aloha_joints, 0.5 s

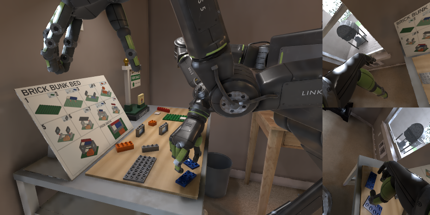R joints 100 24 -122 122 41 -47 81, 389 3 45, -1 0 -100, 75 66 -1, 37, tips 15 11 112, 15 82 113, 6 43 74, -10 40 65, -22 39 59. L joints 75 -23 16 84 -32 -115 -13, 582 136 337, 0 0 -100, -100 0 0, 96, tips 15 12 123, 21 -106 124, 4 -106 125, -13 -107 122, -28 -104 102. Torso joints 343. Base. Camera 510 443 348, -9 -96 -27, -100 9 0
[1.313, -0.410, 0.279, 1.465, -0.551, -2.015, -0.235, 1.00, 0.015, 0.012, 0.123, 0.021, -0.106, 0.124, 0.004, -0.106, 0.125, -0.013, -0.107, 0.122, -0.028, -0.104, 0.102, 1.745, 0.427, -2.127, 2.137, 0.711, -0.825, 1.417, 0.38, 0.015, 0.011, 0.112, 0.015, 0.082, 0.113, 0.006, 0.043, 0.074, -0.010, 0.040, 0.065, -0.022, 0.039, 0.059, 0.343, 0.000, 0.000, 0.000]

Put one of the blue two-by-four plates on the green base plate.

[1.313, -0.410, 0.280, 1.465, -0.550, -2.015, -0.235, 1.00, 0.015, 0.012, 0.123, 0.021, -0.106, 0.124, 0.004, -0.106, 0.125, -0.013, -0.107, 0.122, -0.028, -0.104, 0.102, 1.702, 0.409, -2.136, 2.091, 0.679, -0.782, 1.383, 0.38, 0.015, 0.012, 0.111, 0.015, 0.082, 0.113, 0.006, 0.043, 0.074, -0.010, 0.040, 0.066, -0.021, 0.040, 0.059, 0.343, 0.000, 0.000, 0.000]
